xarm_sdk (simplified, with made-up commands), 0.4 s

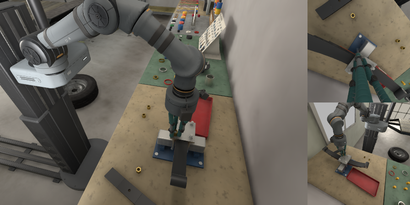R 640 -145 162, -1 0 -100, -98 21 1, 18. Base. Camera 633 -539 669, -14 72 -68, 98 21 2
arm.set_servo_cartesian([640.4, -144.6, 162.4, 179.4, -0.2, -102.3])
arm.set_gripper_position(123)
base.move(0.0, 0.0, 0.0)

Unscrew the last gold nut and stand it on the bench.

arm.set_servo_cartesian([641.4, -145.2, 162.5, 179.5, 0.2, -50.9])
arm.set_gripper_position(96)
